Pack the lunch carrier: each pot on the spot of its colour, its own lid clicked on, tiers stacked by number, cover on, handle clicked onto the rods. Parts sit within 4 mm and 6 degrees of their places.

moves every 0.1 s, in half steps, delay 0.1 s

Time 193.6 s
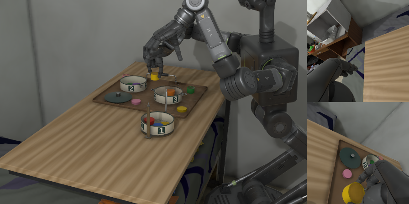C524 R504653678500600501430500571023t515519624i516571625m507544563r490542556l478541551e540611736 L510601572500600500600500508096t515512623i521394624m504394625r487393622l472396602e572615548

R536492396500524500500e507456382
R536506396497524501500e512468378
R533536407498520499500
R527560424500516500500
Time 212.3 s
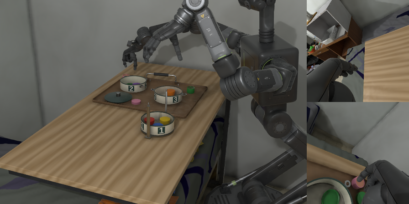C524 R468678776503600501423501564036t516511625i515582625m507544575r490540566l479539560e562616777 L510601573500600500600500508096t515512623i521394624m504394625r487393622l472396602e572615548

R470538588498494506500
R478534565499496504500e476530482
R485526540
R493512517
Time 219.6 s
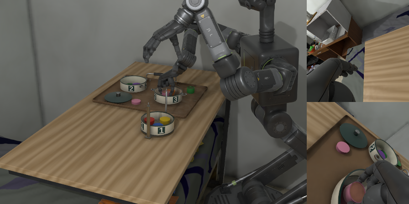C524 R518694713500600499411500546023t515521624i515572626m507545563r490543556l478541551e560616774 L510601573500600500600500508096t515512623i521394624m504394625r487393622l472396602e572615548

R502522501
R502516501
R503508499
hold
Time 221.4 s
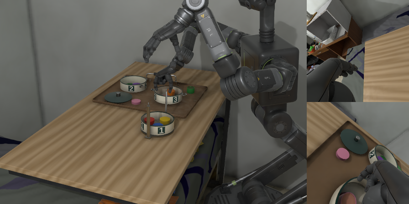C524 R513686713500600499408501540039t515510624i515584626m506544571r490541563l478539556e561613774 L510601573500600500600500508096t515512623i521394624m504394625r487393622l472396602e572615548

R394502494500444500500m500500502r500500502l501500502e497506498
R392510493501442503500e486510488
R397514492501442503500r500499501l501500502
R413514493501446503500r500499501
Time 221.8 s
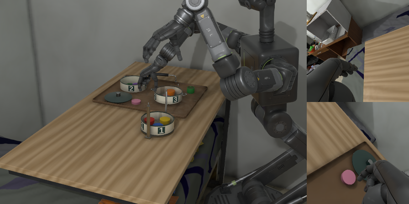C524 R492687711501600500400501502039t515509624i515584626m506544574r490541565l478539558e560613773 L510601573500600500600500508096t515512623i521394624m504394625r487393622l472396602e572615548

R434516494501464503500l500500501
R456518497
R477512499499496502500
R493504500
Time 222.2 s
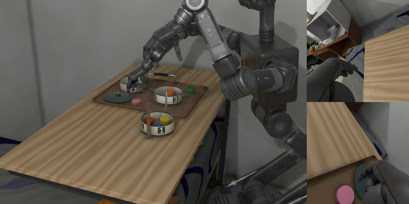C524 R480690710500600501402500481039t515509624i515584626m506544574r490540566l478539559e556616769 L510601573500600500600500508096t515512623i521394624m504394625r487393622l472396602e572615548

hold
hold
hold
R503510499
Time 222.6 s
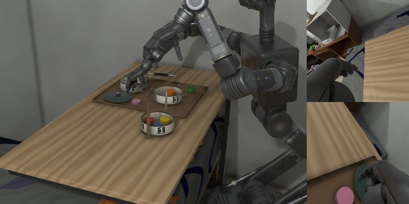C524 R479691710500600500402500481039t515509624i515584626m506544574r490540566l478539559e555617769 L510601573500600500600500508096t515512623i521394624m504394625r487393622l472396602e573615548

R503524499
R502538501e489514491
R502544501
R503542502
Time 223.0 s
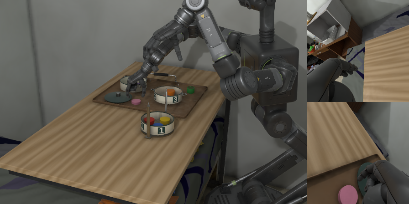C524 R479696710500600500402500481039t515509624i515584626m506544574r490540566l478539559e554618768 L510601573500600500600500508096t515512623i521394624m504394625r487393622l472396602e572615548

R503532499
R502516501
hold
hold
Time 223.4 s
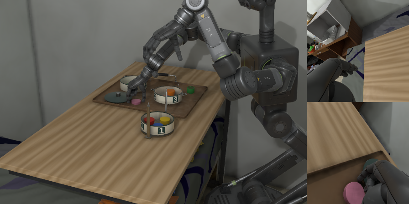C524 R479702710500600500402500481039t515509624i515584626m506544574r490540566l478539559e553622768 L510601573500600500600500508096t515512623i521394624m504394625r487393622l472396602e572615548

hold
Rt500502500i501498500
Rt500508500i501492500
Rt500512500i500489500
Rt500511500i500488500
Rt500506500
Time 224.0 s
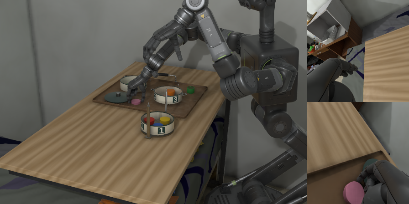C524 R479702710500600500402500481033t515514624i515580626m506544574r490540566l478539559e553622768 L510601573500600500600500508096t515512623i521394624m504394625r487393622l472396602e572615548

Rt500503499i501493499r500500499
Rt501510498i502487497m500500497r500500497l501500498
Rt501516497i502482496
R503498499i501485497m500500497r500500497l501501497
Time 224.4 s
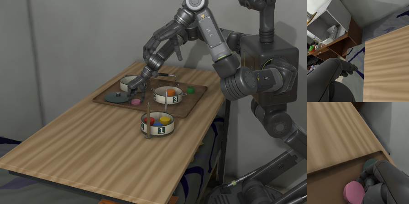C524 R479702710500600500402500481028t515516624i515575625m506544573r490540565l478539559e553622768 L510601573500600500600500508096t515512623i521394624m504394625r487393622l472396602e572615548

R504482501t501519497i501483497m500500497r500500497
R507464500m500500497r500500497l501500498
R522440503500508500500m500500497r500500497l500500498
R545430504500518500500e524464521
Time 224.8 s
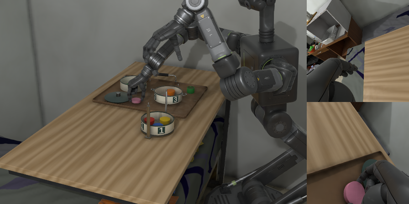C524 R479699710500600500402500481027t515517624i515575625m506544569r490540561l479540555e554620768 L510601573500600500600500508096t515512623i521394624m504394625r487393622l472396602e572615548

R572434507500534500500m500500497r500501497l500500498e529464524
R593450509500548500500e528474523
R605466508500554500500m500500497r500501498l500501498e521480519
R610482508501556498500
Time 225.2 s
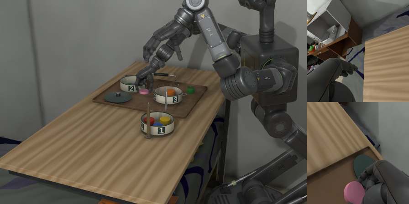C524 R492687711499600500400499502027t515517625i515575625m506544565r490540558l479540553e560614774 L510601573500600500600500508096t515512623i521394624m504394625r487393622l472396602e572615548

R603496508501556498500
R588508508501552498500m500501499r500501499l500501499
R566516506501536498500
R545518504e496504499
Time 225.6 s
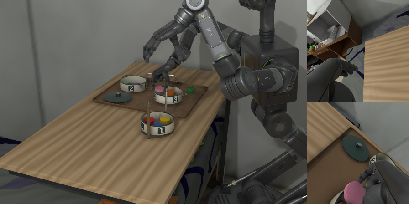C524 R512686713499600500408499539027t515517625i515575625m506544563r490541557l478541552e561613775 L510601573500600500600500508096t515512623i521394624m504394625r487393622l472396602e572615548

R525512502r499502499e498500499
R511504502
hold
hold
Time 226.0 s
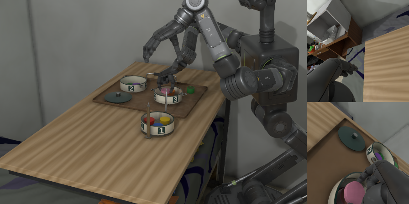C524 R518688714500600500411500545027t515517625i515575625m506545563r490543556l478542551e561614774 L510601573500600500600500508096t515512623i521394624m504394625r487393622l472396602e572615548

R501512498498500499500
R503524499498500496500
R503530499
R502526501
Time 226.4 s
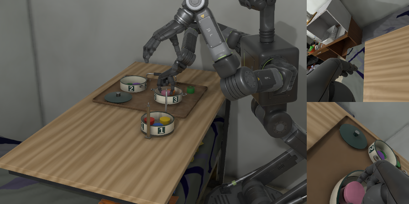C524 R518691713502600499411502545027t515517625i515575625m506545563r490543556l478542551e560615774 L510601573500600500600500508096t515512623i521394624m504394625r487393622l472396602e572615548

R502522501
R503520499
hold
R502504501
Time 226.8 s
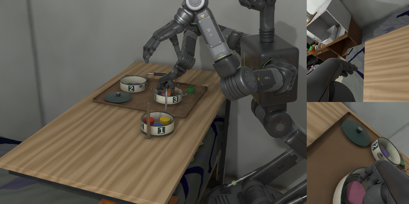C524 R518696713502600499411502545027t515517624i514575625m506545563r490543556l478542551e559618774 L510601573500600500600500508096t515512623i521394624m504394625r487393622l472396602e572615548

R502502501
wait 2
R502500501t501509499i502491499
R502498501t501500500i500500501
Rt500499500i500501500
R503496499t500499500i500501500
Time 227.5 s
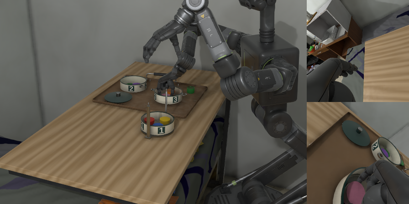C524 R518696713502600499411502545029t515516625i515576626m506545563r490543556l478542551e559618774 L510601573500600500600500508096t515512623i521394624m504394625r487393622l472396602e572615548

R503488499t500498500i500502499
R503480499t500498500i500502500
R502474501t500496500i500504500m500499504r500498504l501498502e504486501
R502474501t500498500m500498507r500499503l500499503e507482504
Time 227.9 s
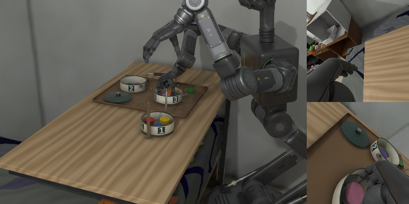C524 R518694713502600499411502545032t514514625i515578625m506545563r489543556l478542551e559617774 L510601573500600500600500508096t515512623i521394624m504394625r487393622l472396602e572615548

R502482501m500499507r500498507l501498505
Rm500500506r500500504l500499504
Rt501500500m500501504r500500504l500500502
Rr500500502l500500502
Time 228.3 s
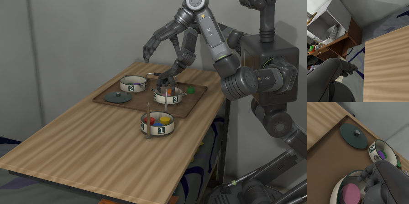C524 R518691713502600499411502545035t514512625i515581626m506543571r490541562l478540556e560615774 L510601573500600500600500508096t515512623i521394624m504394625r487393622l472396602e573615548

Rm500500502r500500502
R502498501t500506500i500494500r500499503l501499503
R502500501t500511500i501489500
R501502503t500511500i501488500
Rt500511500i500487500
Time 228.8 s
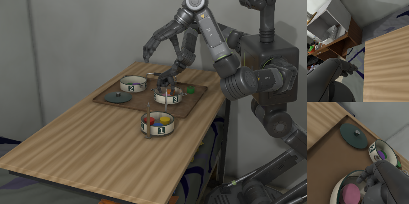C524 R518691713502600499411502545027t515517625i515576626m506543574r490540566l478539559e560615774 L510601573500600500600500508096t515512623i521394624m504394625r487393622l472396602e573615548

R502500501t500511500i500487500
Rt500511500
R502500501t500507500i501493500
Rt500504498i501493498m500500499r500500499l500500499
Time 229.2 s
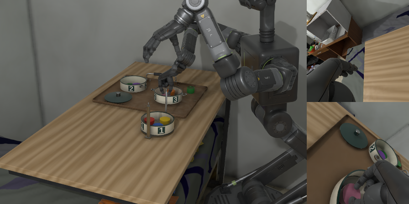C524 R518692714502600499411502545005t515531625i515560626m506543574r490540566l479539560e560615774 L510601573500600500600500508096t515512623i521394624m504394625r487393622l472396602e573615548

Rt500502500i500498500m500501500l501500500
Rt500503499i500497499m500501500
R503502499t500509497i501492497m500500498r500500498l500501498
R503508499t499500500i500500499m500499500r500500501l500501500
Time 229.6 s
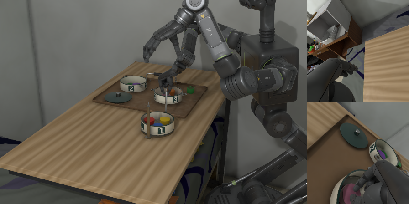C524 R518692714502600499411502545000t515535624i516556625m506544574r490540566l479539559e560615774 L510601573500600500600500508096t515512623i521394624m504394625r487393622l472396602e573615548

R503514499t499498501i499505501r500500501l500500501
R502514501t500498502i499505502m500500501
R502520501t501501500i500500501
R502526501t501508497i501493497m500500497r500500497l500500497
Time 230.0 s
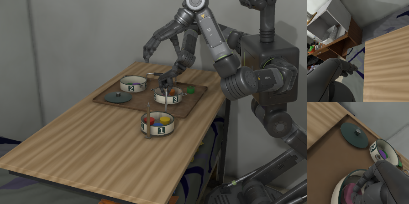C524 R518693713501600499411501545000t515539623i517553624m506543574r490540566l479539560e560616774 L510601573500600500600500508096t515512623i521394624m504394625r487393622l472396602e573615548

R503528502t502511496i502491496l501500497
Rt502508498i501494498m500500497r500500497
R501526506t502508498i501495498m500500497r500500497l501501497
Rt502511497i501492497m500500497
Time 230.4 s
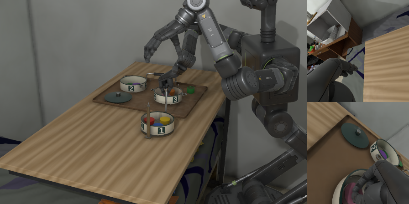C524 R518693713501600499411501545000t514540623i517551623m506543571r490540563l479539557e560617774 L511601572500600500600500508096t515512623i521394624m504394625r487393622l472396602e572615548

Rt502509497i501493497m500500497r500500497l500500498
R501522506t503508498i501495498l500500498
R501508506t502499500i500503501m500499500r500501500l501500500
R503492507t501484502i498519503m500500502r500501503l500499503
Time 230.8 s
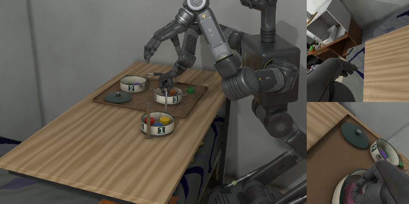C524 R518693713501600499411502545000t514540623i517551623m506544567r490540560l479540554e560617774 L511601572500600500600500508096t515512623i521394624m504394625r487393622l472396602e572615548

R508476510t501473502i498530502m500501504r500499504e512486511
R518466517500498500500t500475501i498529501m500501504e524482518
R530468527499480502500i499515499m500501503r500500502l500500502e551492546
R543476536499462502500i500504500m500500503r500500502e586512569
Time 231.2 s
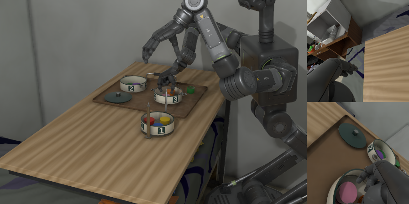C524 R519690715502600499411502545028t515517625i515578626m506544571r490539564l478539557e562615776 L510601573500600500600500508096t515512623i521394624m504394625r487393622l472396602e572615548

R558488551500446500500l501500502e622542591
R568494560500438500500r500500501e659566594
R571496567501436503500e689580581
R574498566501436503500
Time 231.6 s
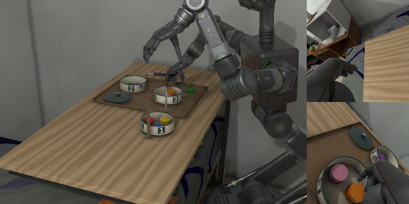C524 R531687726502600499400502507036t515512624i515582626m506544574r490540566l479539559e585622792 L510601573500600500600500508096t515512623i521394624m504394625r487393622l472396602e572615548

R575498564499436502500
R574498562500436500500e679552502 Le498502499
R563498557501436503500e641516491
R550500548502440501500
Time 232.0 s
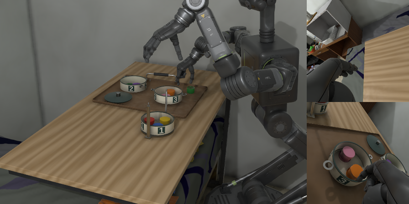C524 R546687739501600500407501464036t515512624i515582626m506544574r490540566l479539559e624637799 L510601573500600500600500508096t515512623i521394624m504394625r487393622l472396602e572615548

R536504536501458503500
R532512528500480500500
R521510519
hold
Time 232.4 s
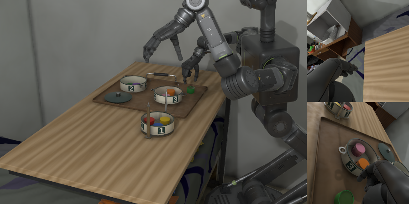C524 R553688746499600499418499443036t515512624i515582626m506544574r490540566l479539559e640637797 L510601573500600500600500508096t515512623i521394624m504394625r487393622l472396602e573614548

hold
hold
hold
hold
R501500498
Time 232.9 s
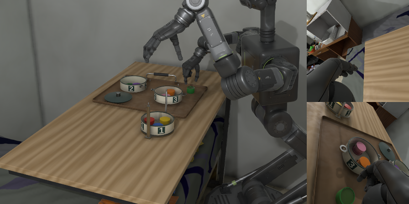C524 R553688746500600500418500443036t515512624i515582626m506544574r490540566l479539559e642637796 L510601573500600500600500508096t515512623i521394624m504394625r487393622l472396602e573614548

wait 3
R500510500
R500522500
R500536500
R498544499
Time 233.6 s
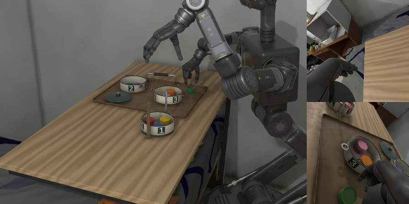C524 R553692746500600500418500443036t515512624i515582626m506544574r490540566l479539559e641637796 L510601573500600500600500508096t515512623i521394624m504394625r487393622l472396602e573614548

R498542499e493502503
R500532500
R500514500
hold
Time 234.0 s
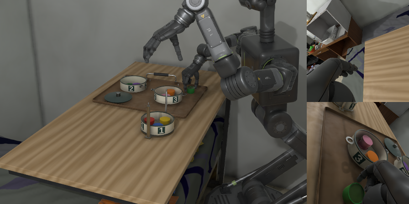C524 R553699746500600500418500443036t515512624i515582626m506544574r490540566l479539559e640637797 L510601573500600500600500508096t515512623i521394624m504394625r487393622l472396602e572615548

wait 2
Rt501503500i500498500
Rt501508500i500492500
Rt500512500i500488500
Rt500511500i500487500
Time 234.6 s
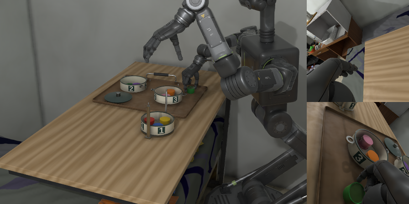C524 R553699746500600500418500443031t515515624i515579626m506544574r490540566l479539559e640636797 L510601573500600500600500508096t515512623i521394624m504394625r487393622l472396602e572615548

Rt500510500i500497500
Rt501503499i501494498m500500499
R500500500t501508498i502488497m500500497r500501498l500501498
Rt501511497i502483496r500500497
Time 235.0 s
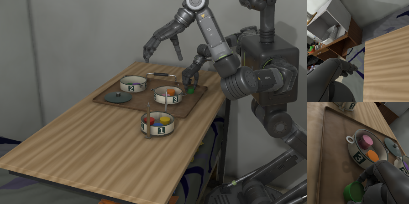C524 R553699746500600500418500443023t515521625i515574626m506544574r490540566l479539559e640636797 L510601573500600500600500508096t515512623i521394624m504394625r487393622l472396602e572615548

R500496500t500513497i501485497m500500497r500500497l501500497
R492484502t500515497i501485497m500500497r500500497l501500498
R477468506m500500497r500500497l501500498
R446458512t501515497m500500497r500500497l500500498
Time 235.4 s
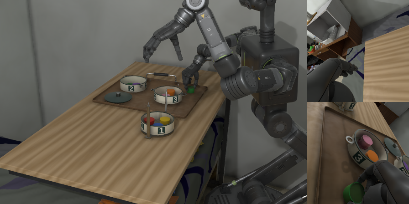C524 R553699747500600500418500443023t515520624i515571625m506544570r490540562l479539556e639636797 L510601573500600500600500508096t515512623i521394624m504394625r487393622l472396602e572615548

R419454520
R398456526m500500497r500500497l500500498
R389460529502502501500
R387466528m500500497r500501498l500501498
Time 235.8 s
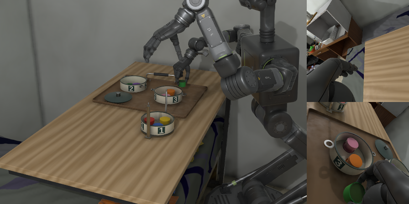C524 R538690750500600500418500443022t515520624i515571625m506544566r491540559l479539554e627634799 L510601573500600500600500508096t515512623i521394624m504394625r487393622l472396602e572615548

R387470528502502501500
R387476528
R386480530500502500500m500501499r499501499l500501499
R386486530e401478479
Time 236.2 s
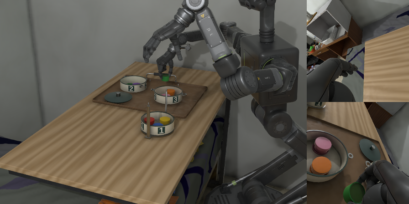C524 R515685756500600500417500444022t515520624i515571625m506544564r491541557l479540552e606630799 L510601573500600500600500508096t515512623i521394624m504394625r487393622l472396602e572615548

R383490530501502503500e397478470
R386496530r500502499e402480463
R388502531502502501500
R391506530502502501500
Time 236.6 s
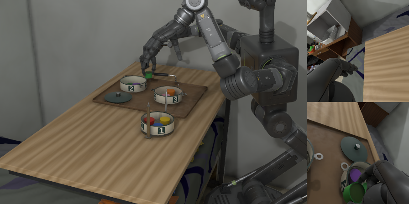C524 R492683762500600500417500444023t515520624i515571625m506545563r490542556l478541551e586626793 L510601573500600500600500508096t515512623i521394624m504394625r487393622l472396602e572615548

R397510528502502501500
R421512522
R447512515
R476508511
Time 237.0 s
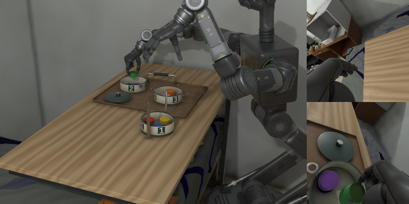C524 R471685767501600500416500445023t515520624i515571625m506545563r490543556l478541551e566628782 L510601573500600500600500508096t515512623i521394624m504394625r487393622l472396602e573615548

hold
R502498501
hold
hold
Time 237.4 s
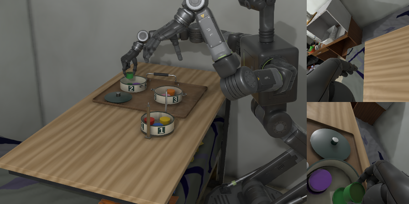C524 R468686769500600500416500445023t515520624i515571625m506545563r490543556l478541551e563629779 L510601573500600500600500508096t515512623i521394624m504394625r487393622l472396602e573615548

R504508498501502498500
R504518498501500496500
R504532498
R501538498
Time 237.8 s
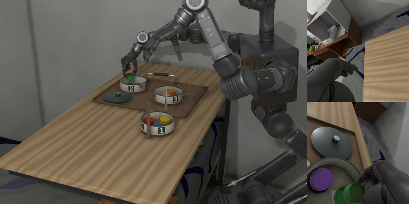C524 R468689769502600500416502445023t515520624i515571625m506545563r490543556l478541551e562630778 L510601573500600500600500508096t515512623i521394624m504394625r487393622l472396602e573615548

R503538499e494512494
R503530499
R503520499
R504516498
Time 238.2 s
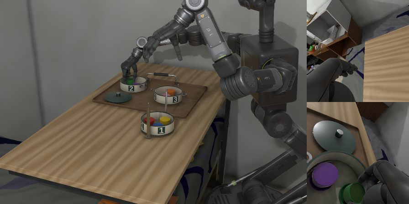C524 R468697769502600500416502445023t515520624i515571625m506545563r490543556l478541551e561632777 L510601573500600500600500508096t515512623i521394624m504394625r487393622l472396602e573615548

R501506498
hold
hold
hold
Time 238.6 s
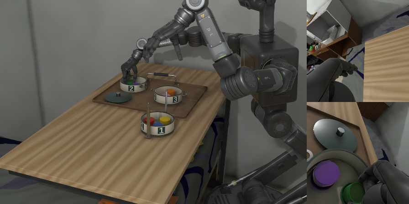C524 R468698768502600500416502445023t515520624i515571625m506545563r490543556l478541551e561634776 L510601573500600500600500508096t515512623i521394624m504394625r487393622l472396602e573615548

Rt500508499i501492499
R503496499t500501500i500500501
Rt500499500i500501500
Rt500498500i500501500
Rt500498500i500502499
R503494499t500498500i500502500
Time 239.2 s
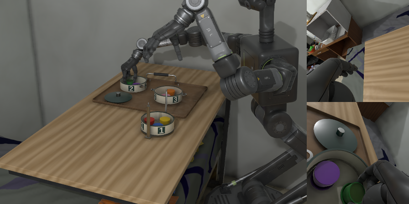C524 R468698768502600500416502445026t515518624i514573626m506545563r490543556l478541551e561634777 L510601573500600500600500508096t515512623i521394624m504394625r487393622l472396602e572615548

R503482499t500493500i500509500m500499504r500499504l500500502
R502464501t500492500i500510500m500500506l500499503
R504442508m500500506r500497504l501498506
R507428519500506500500m500500506r500499505
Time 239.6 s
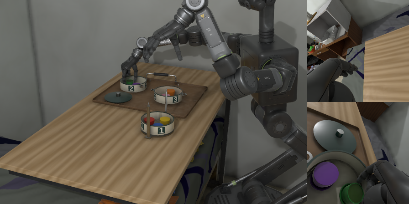C524 R468697769502600500416502445033t515513625i514579626m506544565r490542558l478541552e561632777 L510601573500600500600500508096t515512623i521394624m504394625r487393622l472396602e572615548

R511442534499526502500m500499505r500499505l500500503
R513468542499544502500r500500504l500500502
R517492557501556503500l500500502e537476532
R517504564502558501500m500500501
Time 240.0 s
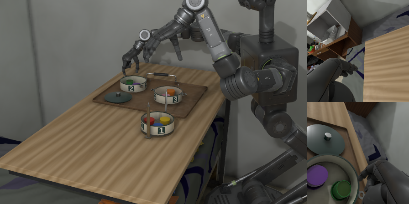C524 R469685775502600500409501459040t515509624i514584626m506544573r490540565l478540558e566627782 L510601573500600500600500508096t515512623i521394624m504394625r487393622l472396602e573615548

R520510571502560501500r500500501
R519512568499560502500
R515510556501556503500
R513510545502550501500
